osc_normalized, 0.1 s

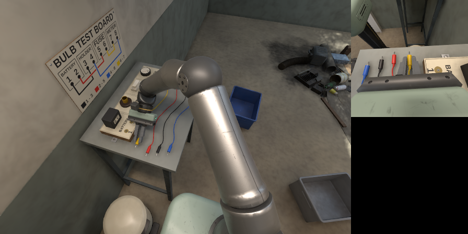R 281 431 857, -76 -2 -65, -3 100 0, 11. Camera 1 172 1504, 55 18 -81, 31 -95 0

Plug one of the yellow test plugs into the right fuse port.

[0.061, 0.003, 0.102, 0.046, -0.059, 0.051, 1.00]
